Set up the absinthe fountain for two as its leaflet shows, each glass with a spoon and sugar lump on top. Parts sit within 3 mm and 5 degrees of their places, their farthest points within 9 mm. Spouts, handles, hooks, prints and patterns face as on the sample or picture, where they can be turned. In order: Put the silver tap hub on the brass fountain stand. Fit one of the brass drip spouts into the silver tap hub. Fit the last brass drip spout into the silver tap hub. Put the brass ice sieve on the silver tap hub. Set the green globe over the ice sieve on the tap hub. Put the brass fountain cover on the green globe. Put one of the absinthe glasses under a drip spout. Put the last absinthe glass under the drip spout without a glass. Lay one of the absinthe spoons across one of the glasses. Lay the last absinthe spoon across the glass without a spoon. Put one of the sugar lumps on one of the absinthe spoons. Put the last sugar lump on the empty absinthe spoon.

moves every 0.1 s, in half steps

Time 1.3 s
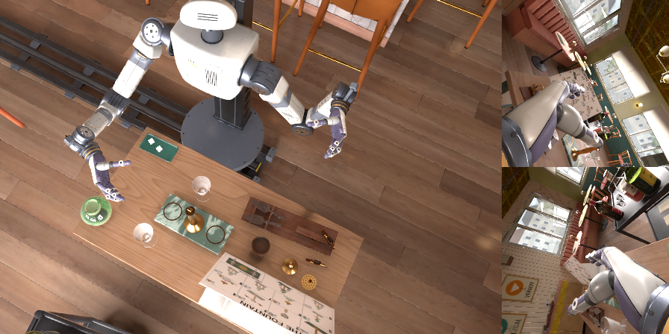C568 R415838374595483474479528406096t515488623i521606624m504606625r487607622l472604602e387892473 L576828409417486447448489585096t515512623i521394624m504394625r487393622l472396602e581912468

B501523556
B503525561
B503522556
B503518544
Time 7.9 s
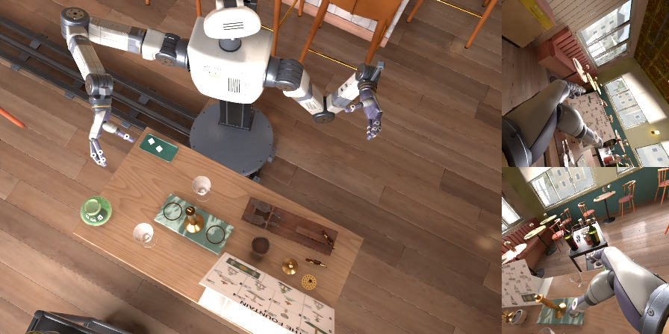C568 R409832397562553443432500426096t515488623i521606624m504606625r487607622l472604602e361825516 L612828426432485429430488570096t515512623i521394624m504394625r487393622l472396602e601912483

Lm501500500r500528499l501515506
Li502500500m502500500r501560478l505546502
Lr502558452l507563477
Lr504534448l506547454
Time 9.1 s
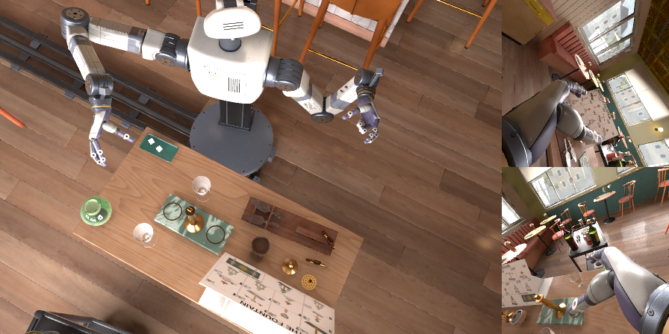C568 R409832397562553443432500426096t515488623i521606624m504606625r487607622l472604602e361825516 L609832419429490430432485571092t515507624i523402625m506399625r490460566l478461560e600912483

L461550417521510498500t500497500i501501500m500501500l501500500
L456554411523510499500t500494501i500503501m500504500r500500499l500500499
L457554409523510499500t500490501i500505501m500506500r500500497l500500498
L457552409524510497500t500503500i500499500m500501500r500500501l500500501
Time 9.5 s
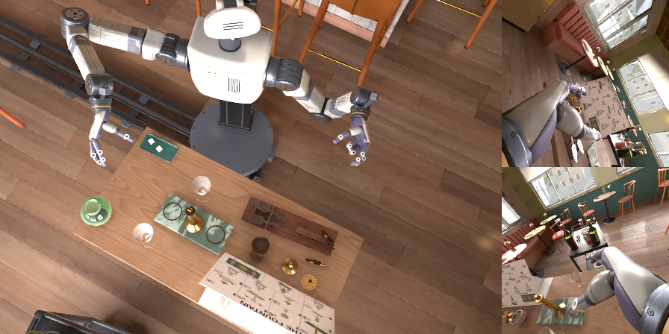C568 R409832397562553443432500426096t515488623i521606624m504606625r487607622l472604602e361825516 L600843402424501435437474573080t515499626i523405626m506403626r490460565l479461559e601912483

L457552409524510497500t500506499i500497499l500500501
L457554409524510497500r500500502
L455554409524510497500
L455554409525510495500
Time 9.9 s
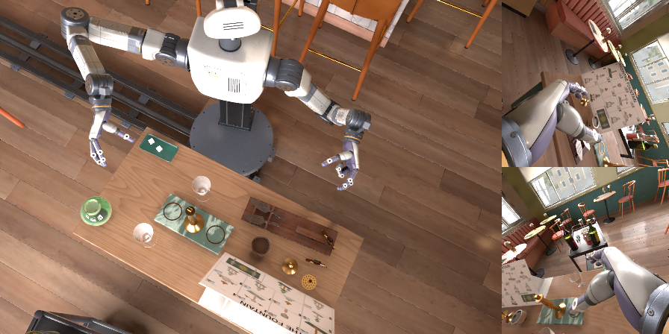C568 R409832397562553443432500426096t515488623i521606624m504606625r487607622l472604602e361825516 L592853386420512441441465573087t515504625i523402625m506402626r490460566l478461560e607908478

L452552410523510492500
L448554411524510489500
L444552416524508484500e534456435
L440550417523508478500e533448426
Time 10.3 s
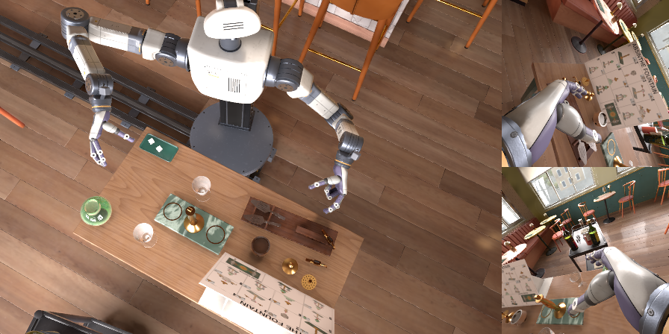C568 R409832397562553443432500426096t515488623i521606624m504606625r487607622l472604602e361825516 L579866366417529452444456570088t515505625i523402625m506402626r490460566l478461560e614900467

L434548421521508473500
L431544431518506468500
L434540442517504465500
L439532454514504462500
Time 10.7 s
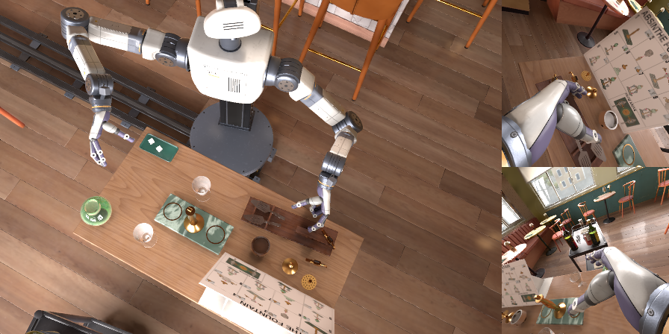C568 R409832397562553443432500426096t515488623i521606624m504606625r487607622l472604602e361825516 L567876354422548461440458568088t515505625i523402625m506402626r490460566l478461560e619888450

L441528461512504462500
L441526467510504461500
L438526469510504461500
L438526471510504461500
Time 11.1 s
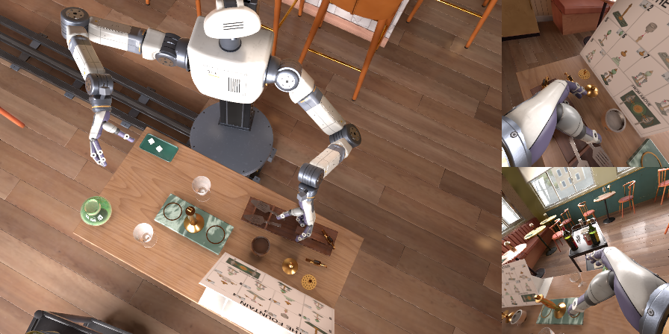C568 R409832397562553443432500426096t515488623i521606624m504606625r487607622l472604602e361825516 L554883346439573469431472567088t515505625i523402625m506402626r490460566l478461560e612883433

L438526471510504461500
L437526472509504463500
L437526472507506462500
L439526473507506462500
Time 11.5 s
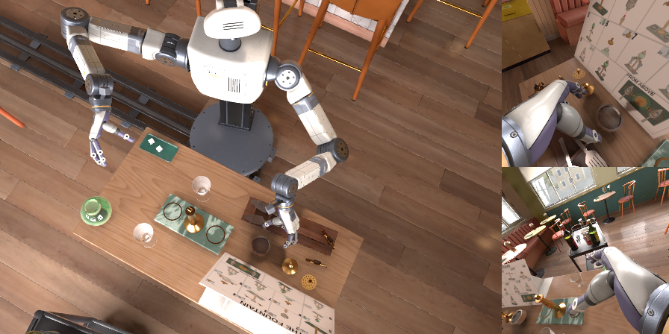C568 R409832397562553443432500426096t515488623i521606624m504606625r487607622l472604602e361825516 L542889340461589475428487568088t515505625i523402625m506402626r490460566l478461560e598882419

L443526474509504465500
L453522477507502471500
L467516484505502478500
L480508492502502488500
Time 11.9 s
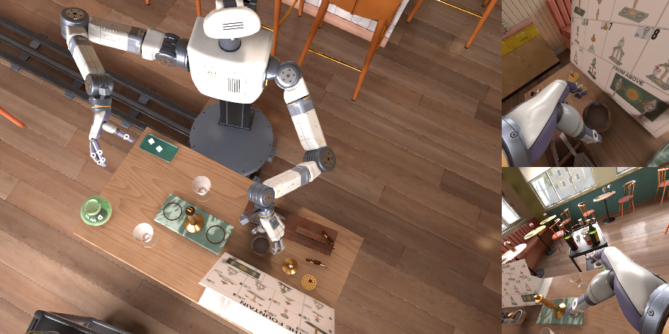C568 R409832397562553443432500426096t515488623i521606624m504606625r487607622l472604602e361825516 L533894336480596481428499569088t515505625i523402625m506402626r490460566l478461560e585880410

L490502497502502494500
hold
hold
L498512499499500502500
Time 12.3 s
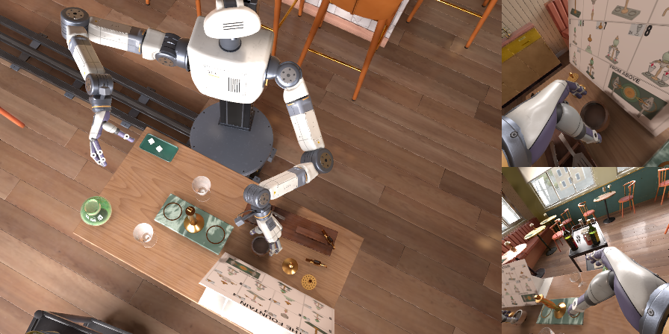C568 R409832397562553443432500426096t515488623i521606624m504606625r487607622l472604602e361825516 L532895335482597482428500570088t515505625i523402625m506402626r490460566l478461560e584880409

L494522498
L493532496
L493534496
L497528497
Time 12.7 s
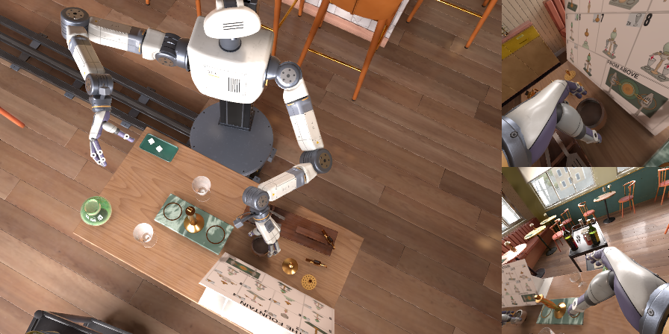C568 R409832397562553443432500426096t515488623i521606624m504606625r487607622l472604602e361825516 L531899335482597481428500570088t515505625i523402625m506402626r490460566l478461560e583882410

L498518499t500496500i500505500m500505500
L498512499
L498508499i500505500
L498504499t500497500i500505500m501505500
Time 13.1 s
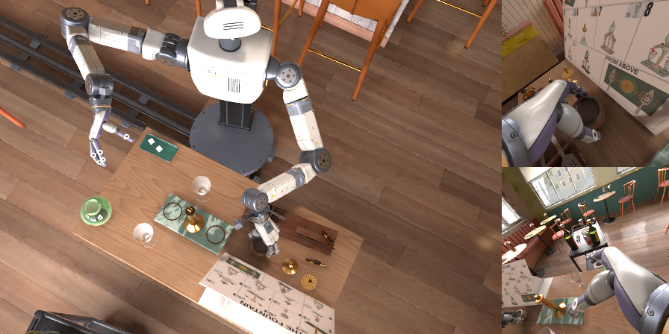C568 R409832397562553443432500426096t515488623i521606624m504606625r487607622l472604602e361825516 L530903334482597481428500570080t515501625i523407625m506407625r490460566l478461560e583883411

Lt500497500i500505500
Lt500497500i500505500m500505500
L500500500t500497500i500505500m500499500
Lt500497500i500505500m500499500
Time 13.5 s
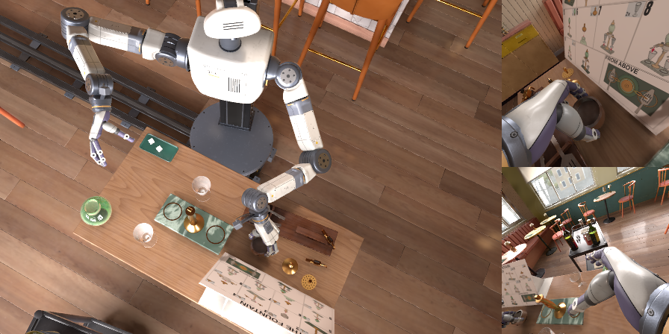C568 R409832397562553443432500426096t515488623i521606624m504606625r487607622l472604602e361825516 L530903334482597481428500570070t515497625i523413625m506411626r490460566l478461560e583883411

Li501500500
Lt500497500i500499500
Lt500495500i500504500m500504500
Lt501481499i499512500m500510499r500500497l501499498
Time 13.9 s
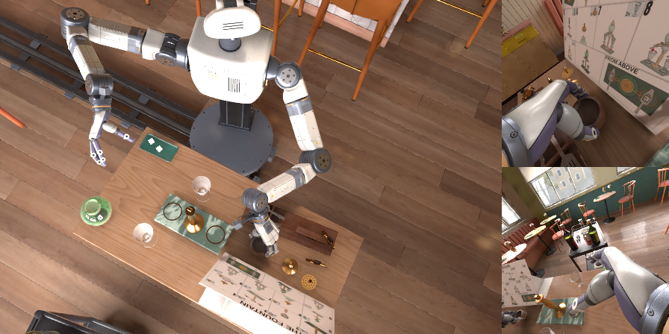C568 R409832397562553443432500426096t515488623i521606624m504606625r487607622l472604602e361825516 L530903334482597481428500570068t515495625i524413625m506410626r490460566l478461560e583883411

Lt502467496i499518498m499516497
Lt502465495i499519498m499515497r500500497l501500497
L500490500t503463493i498521497m500517497r500500497l501500497
L500474500i498521497
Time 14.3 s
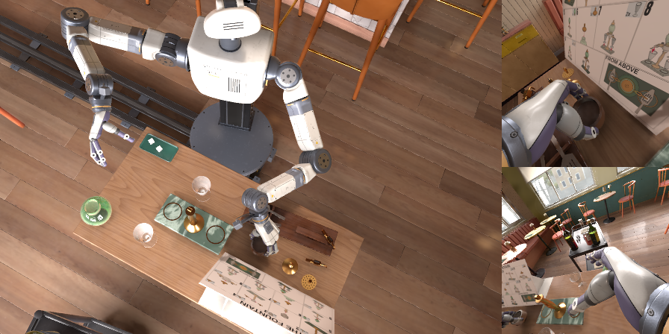C568 R409832397562553443432500426096t515488623i521606624m504606625r487607622l472604602e361825516 L530903334482597482428500570063t515493625i524415625m506414625r490460562l479461556e583883411

L491452501500508500500r500500497l500500498e502478486
L481436509500518500500r500500497l500500498e503470484
L469432512498526499500e502472486
L460442515500534500500i498522497r500499497l500499498
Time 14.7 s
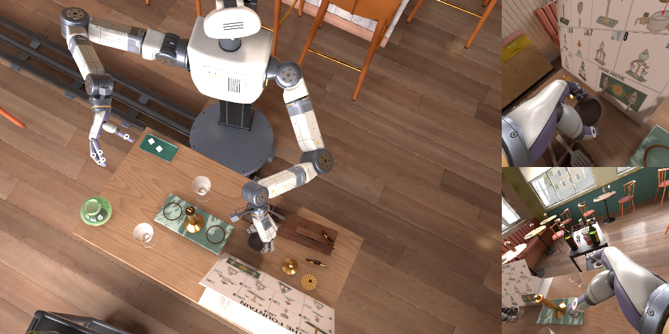C568 R409832397562553443432500426096t515488623i521606624m504606625r487607622l472604602e361825516 L526891336480597484438500579062t514492625i524415625m506416625r491460559l479460554e583879408

L454452515500538500500
L451454516500540500500
L451454516499540502500r499499499l500499499
L450454518499540502500
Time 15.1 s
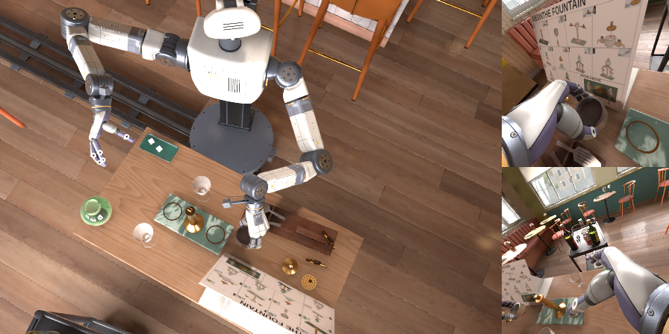C568 R409832397562553443432500426096t515488623i521606624m504606625r487607622l472604602e361825516 L516882340476597490463500593062t514492625i524415625m506416625r490459557l479459552e581875406

L450456518500540500500
L451456516500540500500t504463493r500499499l500499499
L452456515500542500500
L453456517499540502500
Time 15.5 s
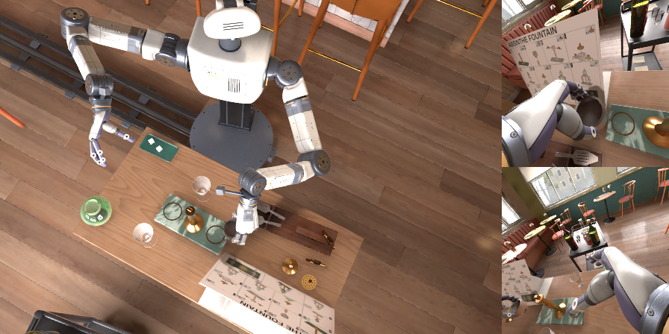C568 R409832397562553443432500426096t515488623i521606624m504606625r487607622l472604602e361825516 L505873343474597498492500600062t514492625i524415625m506416625r490458556l478458551e578872404

L453456517499540502500
L451456516500540500500e482472484
L451456516500540500500
L451456516500540500500
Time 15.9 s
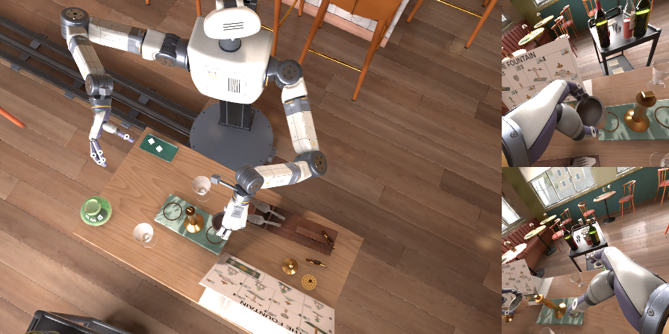C568 R409832397562553443432500426096t515488623i521606624m504606625r487607622l472604602e361825516 L495865347475597505520500598062t514492625i524415625m506416625r490458556l478458551e574866400

L451454516499540502500t505463493m500514497r500499500
L449454516499540502500
L451456516500540500500
L451456516500540500500
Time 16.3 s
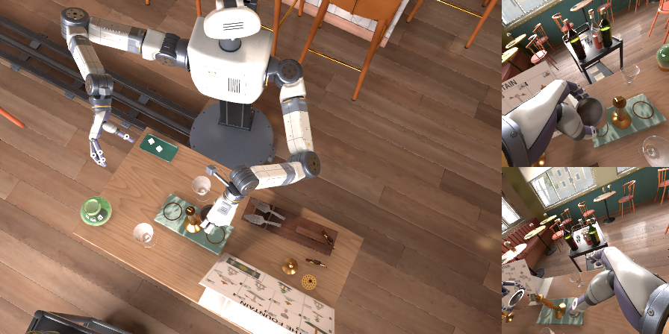C568 R409832397562553443432500426096t515488623i521606624m504606625r487607622l472604602e361825516 L486857350477597511544500590062t515492625i524415625m506416625r490457556l478458551e567861397

L451456516500540500500
L449454518499540502500
L449456518499540502500
L451456516500538500500
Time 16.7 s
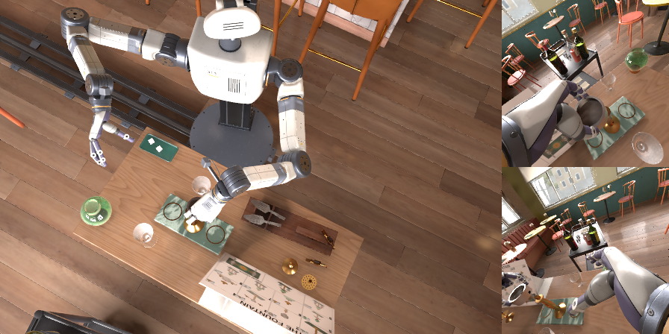C568 R409832397562553443432500426096t515488623i521606624m504606625r487607622l472604602e361825516 L475847354481597518570500571062t515492625i524415625m506416625r490457556l478458551e558854395

L454464515500538500500
L458478514499534502500
L467500511499526502500
L483520507
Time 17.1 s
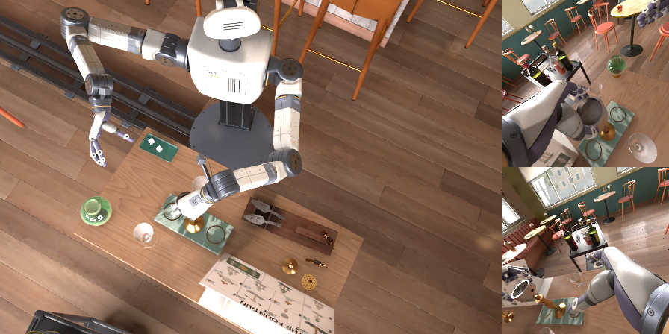C568 R409832397562553443432500426096t515488623i521606624m504606625r487607622l472604602e361825516 L467845357485597521584501554062t515492625i524415625m506416625r490457556l478458551e549849394

L495524503500504500500
L500514500
hold
hold
hold
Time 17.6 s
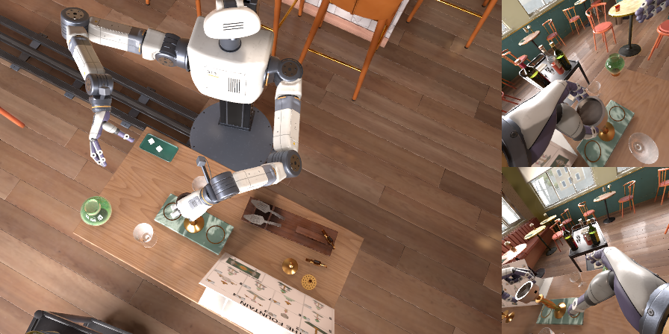C568 R409832397562553443432500426096t515488623i521606624m504606625r487607622l472604602e361825516 L467848357485597522584501554062t515492625i524415625m506416625r490457556l478458551e549851395

L504500499499498498500
L506502495497496495500
L506504495
L502506499499500498500
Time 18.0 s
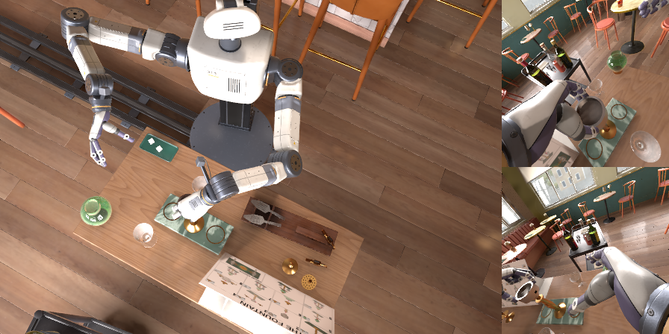C568 R409832397562553443432500426096t515488623i521606624m504606625r487607622l472604602e361825516 L468849356487597520583499555062t515492625i524415625m506416625r490457556l478458551e549851395

L502508501
L500508500
L500508500
L500508500
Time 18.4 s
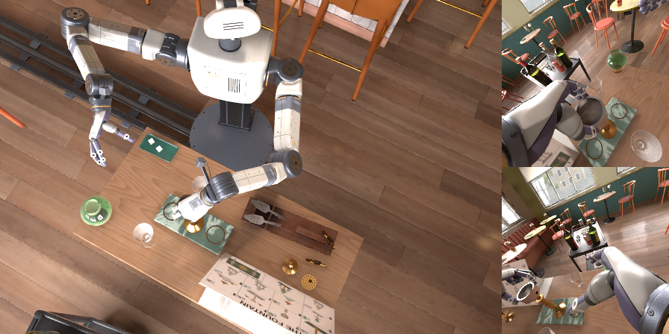C568 R409832397562553443432500426096t515488623i521606624m504606625r487607622l472604602e361825516 L468850356488597520584499555062t516492625i524415625m506416625r490457556l478458551e549852395

L500508500
hold
hold
L500516500
L500526500
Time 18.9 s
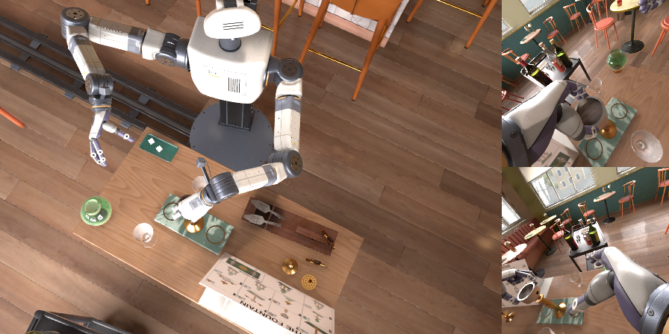C568 R409832397562553443432500426096t515488623i521606624m504606625r487607622l472604602e361825516 L468851356487597520584500555062t516493625i524415625m506417625r490457556l478458551e550853395

L502532499502502501500
L502538499
L501546496502502499500
L501548498
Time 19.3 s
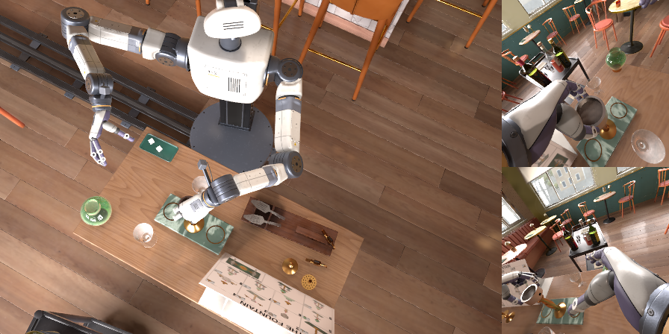C568 R409832397562553443432500426096t515488623i521606624m504606625r487607622l472604602e361825516 L468855356486597520584501554062t517493625i525415625m506417624r490457556l478458551e551856395

L501544498502502499500
L498546499t501464493i498521497m500515497
R499502496501500498500 L498546499
R497504495 L498544499
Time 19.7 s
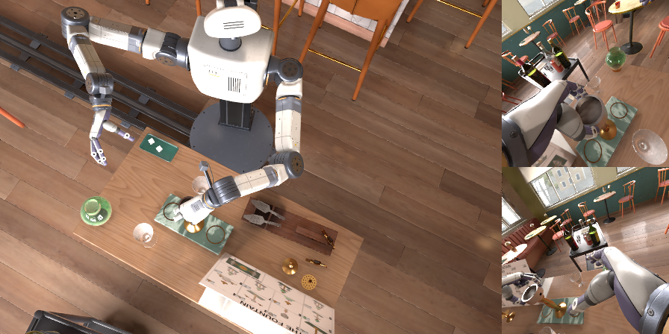C568 R410832398562553442432500426096t515488623i521606624m504606625r487607622l472604602e361825516 L468857356485597520585502553062t517493625i525415625m506417624r490457556l478458551e551858396

hold
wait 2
Lt500472497i498516499m500511499
L498532499t500490500i499505500m500504500
L498526499504500495500t500501500i500499500m500499500
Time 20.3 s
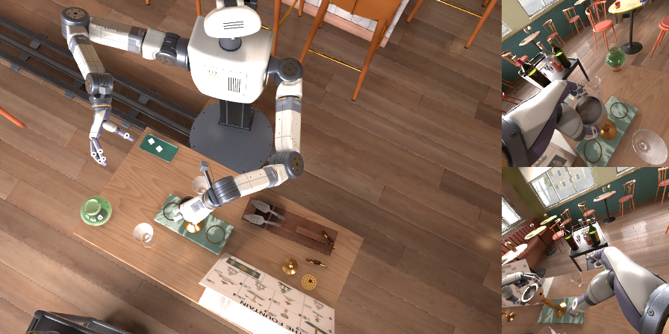C568 R410832398563553443432500426096t515488623i521606624m504606625r487607622l472604602e361826516 L468857356485597520585502553062t517493624i525415625m506417624r490457556l478458551e551858396

L498514501t500503500i500497500m500497500
L499498502501498498500t500504500i500495500m500495500
L499488502t499513499i499487500m500485501r500502503l501502502
L500488500500498500500t499510499i499489500m500488501r500501503l500501503
